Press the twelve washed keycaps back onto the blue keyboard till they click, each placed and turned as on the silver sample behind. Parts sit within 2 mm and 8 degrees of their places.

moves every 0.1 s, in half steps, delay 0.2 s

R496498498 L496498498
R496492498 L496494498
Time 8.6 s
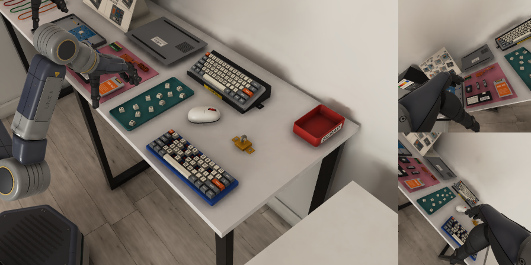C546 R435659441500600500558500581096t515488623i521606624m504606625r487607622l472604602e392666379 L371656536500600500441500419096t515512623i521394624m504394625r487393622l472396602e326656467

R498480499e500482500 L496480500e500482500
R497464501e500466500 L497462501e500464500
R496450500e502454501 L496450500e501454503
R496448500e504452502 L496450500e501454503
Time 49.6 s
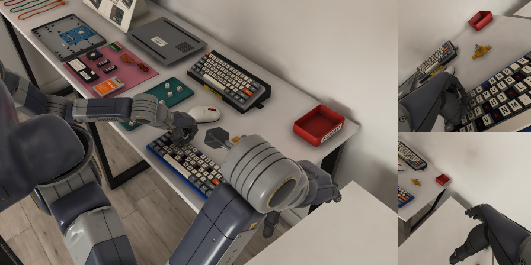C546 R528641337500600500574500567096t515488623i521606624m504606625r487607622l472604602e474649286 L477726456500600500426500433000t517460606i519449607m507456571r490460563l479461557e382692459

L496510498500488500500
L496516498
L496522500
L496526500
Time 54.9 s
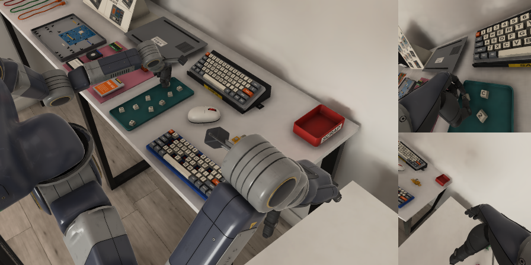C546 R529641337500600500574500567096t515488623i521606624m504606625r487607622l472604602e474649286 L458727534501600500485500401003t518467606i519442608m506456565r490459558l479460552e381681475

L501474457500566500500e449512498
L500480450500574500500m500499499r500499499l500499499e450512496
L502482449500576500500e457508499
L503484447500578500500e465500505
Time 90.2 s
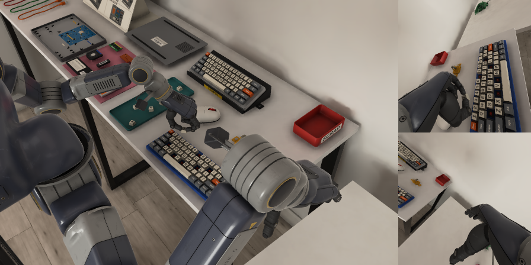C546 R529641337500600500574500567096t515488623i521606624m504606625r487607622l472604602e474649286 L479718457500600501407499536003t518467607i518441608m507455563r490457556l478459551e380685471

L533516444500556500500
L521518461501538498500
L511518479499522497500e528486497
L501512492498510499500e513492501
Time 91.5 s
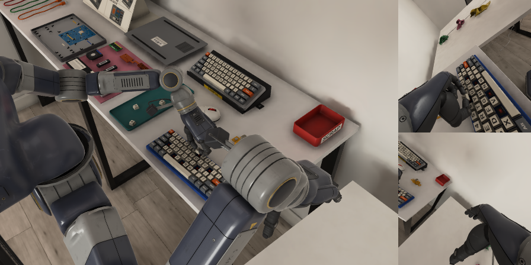C546 R529641337500600500574500567096t515488623i521606624m504606625r487607622l472604602e474649286 L487724444500600500433500574003t518467607i518442608m507455563r490457556l478459551e395678472

Lt500499500i500501500r500500501
Lt500501500i500499500m500500499r501500500
Lt500502500i499497500m500500499
Lt500504501i499496500
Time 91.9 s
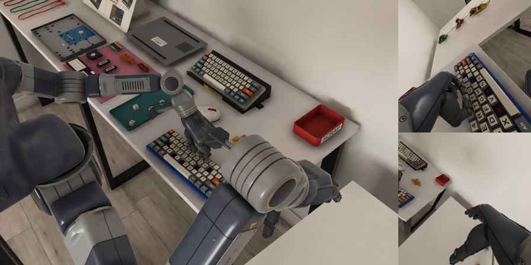C546 R529641337500600500574500567096t515488623i521606624m504606625r487607622l472604602e474649286 L487726444500600500433500574004t518467607i518442608m507455563r490458556l478459551e395679471

Lt500503500i499494500m500501504r500501502l500501502
hold
hold
Lr500500501l500500501
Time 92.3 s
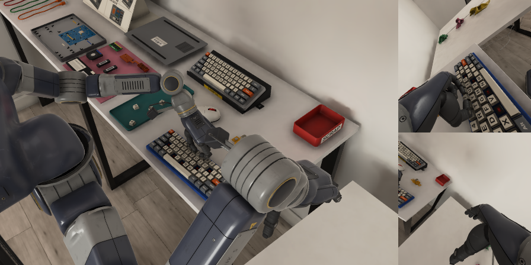C546 R529641337500600500574500567096t515488623i521606624m504606625r487607622l472604602e474649286 L487726444500600500433500574009t518471607i518437608m507456564r491458557l478459552e395679471

hold
L498498499t500496500i501504500m500500508r499501508l501501507
L498492499t500495500i501505500
L497484501i501506500l501501505
L502478505i501506500r500500502
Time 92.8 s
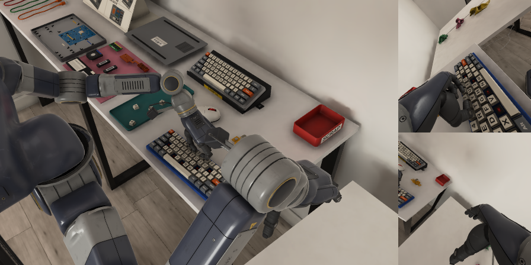C546 R529641337500600500574500567096t515488623i521606624m504606625r487607622l472604602e474649286 L487726444500600500433500574007t518469607i518437608m507457570r490459562l479460556e395679471

L508474508i501506500
L504480506t500499500i501506500
L499490502t500498500i500506500
Lt500497499i500504499
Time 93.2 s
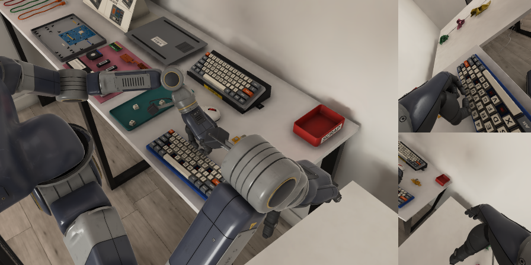C546 R528641337500600500574500567096t515488623i521606624m504606625r487607622l472604602e474649286 L488721445500600500433500574000t518466607i519444608m507456574r490460566l479461559e397677472

Lt500496499
Lt500496500
Lt500496500
L498500499t500496500
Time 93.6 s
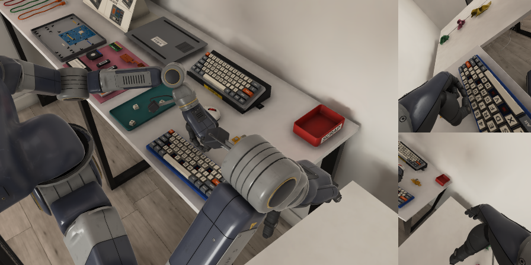C546 R528641337500600500574500567096t515488623i521606624m504606625r487607622l472604602e474649286 L488721445500600500433500574000t518462606i519449608m507456574r490460566l479461559e397677472

L496510498t500500499
L493520497t500498499i500503499m500500498r500500498l500500499
L493522497m500500497r500500497l500500498
L496518500t500498499m500500497l500500497
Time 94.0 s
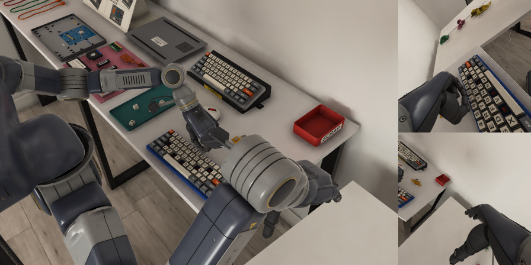C546 R529641337500600500574500567096t515488623i521606624m504606625r487607622l472604602e474649286 L488723445500600500433500574000t518461606i519448608m507456574r490460566l479461559e396677472

L497512501m500500497r500500497
L498508499t500498499m500500497l500499498
L498504499500512500500r500499498l500499498
L498504499500522500500
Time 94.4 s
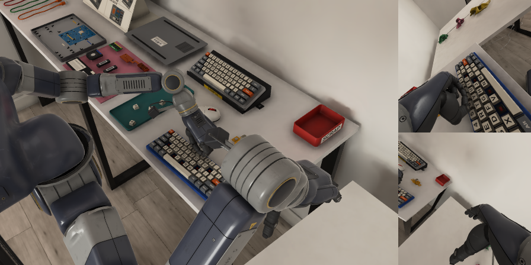C546 R528641337500600500574500567096t515488623i521606624m504606625r487607622l472604602e474649286 L488726445500600500433500574000t517461606i519449608m507456571r490460563l479461557e396678471

L498510499500518500500r500499499
L496516500m500500499
L496522500
L495526502
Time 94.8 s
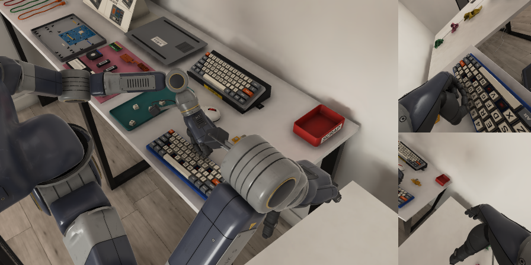C546 R528641337500600500574500567096t515488623i521606624m504606625r487607622l472604602e474649286 L488726445501600500442501581000t517461606i519450607m507456569r490459561l478460555e399677471

L495526502
hold
hold
L495496502
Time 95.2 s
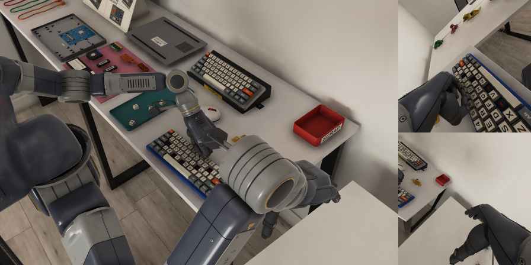C546 R528641337500600500574500567096t515488623i521606624m504606625r487607622l472604602e474649286 L488727445501600499442501581000t517461605i520450606m507456568r490459561l478460555e399677470

L494470504i500501501e498488514
L491456511500498500500t501501500i500498500m500500501r500500501l501500501
L482458527501496498500t500507500i499491500m499501503r500501503l500500502
L463472565500492500500t500510500i498486500m499500505r500501505
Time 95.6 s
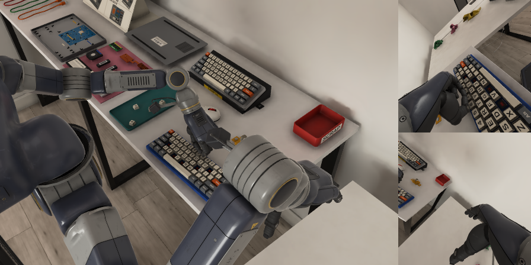C546 R529642337500600500574500567096t515488623i521606624m504606625r487607622l472604602e474649286 L488722446500600500441500581000t517461606i519449608m507456568r490459561l479460555e398675473

L448484602500488500500t500510502m499500505r500501503
L440494620500486500500t500506501i499493500m500500502r500500502l500500502
L438498624500486500500m500500502r500500501e445496526
L441498623500486500500e451490527
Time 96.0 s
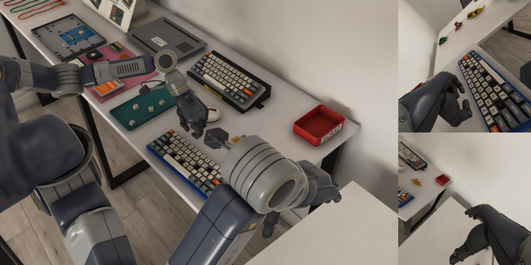C546 R528641337500600500574500567096t515488623i521606624m504606625r487607622l472604602e474649286 L478718465501600500435500576010t518471607i518435608m506456573r490460565l478460557e388676477

L441500623500484500500t500500499m500500501l500501501e459488524
L440508620499484502500e468488519
L440514618502486501500e475484518
L445520607502488501500l501500501
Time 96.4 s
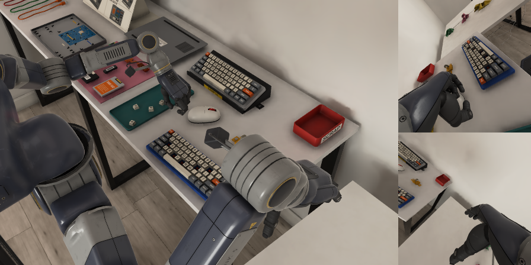C546 R528641337500600500574500567096t515488623i521606624m504606625r487607622l472604602e474649286 L465719492501600499426501568011t518472606i518435608m506457574r490460566l478461559e378674482

L455524589500490500500
L470524559500492500500
L482520531
L493512512502498501500
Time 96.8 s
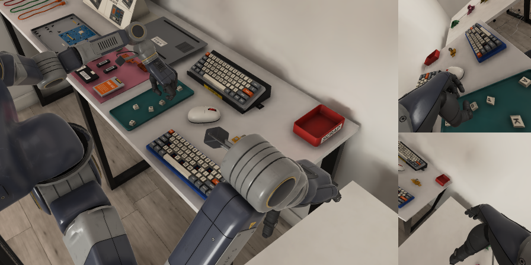C546 R528641337500600500574500567096t515488623i521606624m504606625r487607622l472604602e474649286 L456724511501600499421501562011t518472606i518435608m506457574r490460566l479461560e376671485

hold
hold
hold
hold
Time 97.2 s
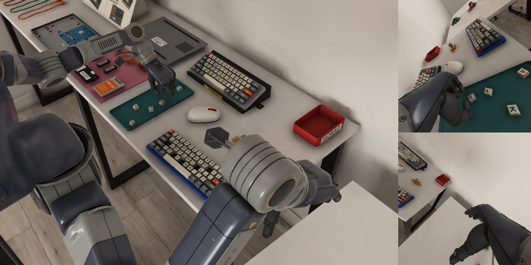C546 R528641337500600500574500567096t515488623i521606624m504606625r487607622l472604602e474649286 L455725513500600500421500561011t518472606i518435608m506457574r490460566l479461560e376671485

L492514492500502500500
L490528487500504500500
L492526488
L495516496t500496500i500504500
L498508499t500495500i501505500
